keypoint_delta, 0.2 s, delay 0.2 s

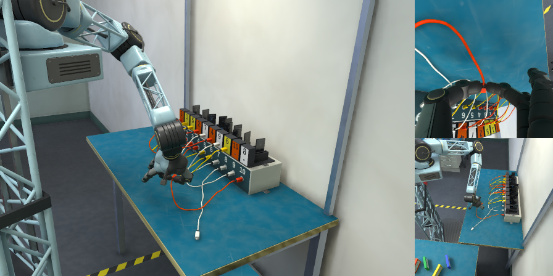R -109 625 1147, -2 84 54, -97 -16 20, 6, tips 0 -16 159, 30 100 174, 0 13 160, -30 99 175. Camera 1493, 1 37 93, 100 -4 0

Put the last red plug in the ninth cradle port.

R547476519517497500533496508t500507495i500498501m500488493r500497501
